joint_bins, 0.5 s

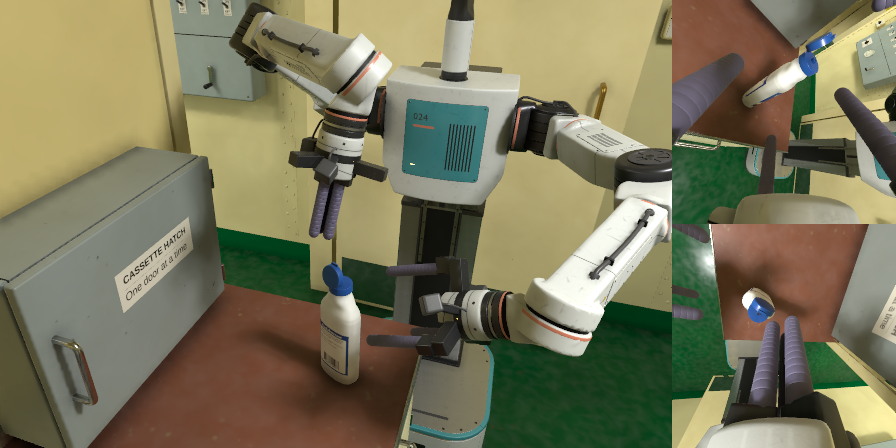R joints 130 23 64 81 78 106 141, 682 -115 304, 21 -14 -97, 79 -55 25, 10. L joints 97 27 74 56 15 -92 -2, 716 19 197, -25 -87 -43, -55 -23 80, 116. Torso joints 734. Camera 1326 123 707, -82 -27 -50, -32 95 1

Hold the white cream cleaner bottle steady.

123 120 130 125 126 121 123 21 113 117 135 110 141 113 114 255 128
